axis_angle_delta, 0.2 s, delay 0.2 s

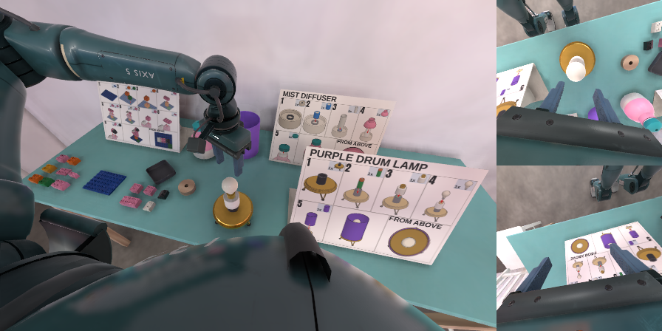R 273 -370 355, 0 0 -100, 0 100 0, 110. L 373 138 247, 0 0 -100, 44 90 0, 55. Base. Head 14 49. Camera 105 19 573, 64 16 -75, 25 -97 0

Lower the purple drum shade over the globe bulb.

right position: 0.0 0.0 0.0
left position: 8.6 1.7 -0.4; rotation: 0.00 0.01 1.00 40.1; gripper: 4.2
base: 0.0 0.0 0.0
